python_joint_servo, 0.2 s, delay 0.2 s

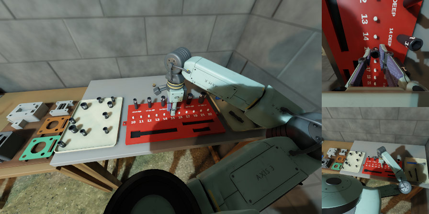R joints 82 101 -73 122 -72 98 -46, 592 -125 45, 0 0 -100, 100 -2 0, 20. Torso joints 580. Base. Camera 235 -13 460, 68 -11 -73, -16 -99 0
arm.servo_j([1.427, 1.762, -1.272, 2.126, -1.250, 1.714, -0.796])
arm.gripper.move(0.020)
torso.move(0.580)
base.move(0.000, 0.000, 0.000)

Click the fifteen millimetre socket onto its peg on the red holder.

arm.servo_j([1.427, 1.763, -1.270, 2.124, -1.246, 1.717, -0.796])
arm.gripper.move(0.036)
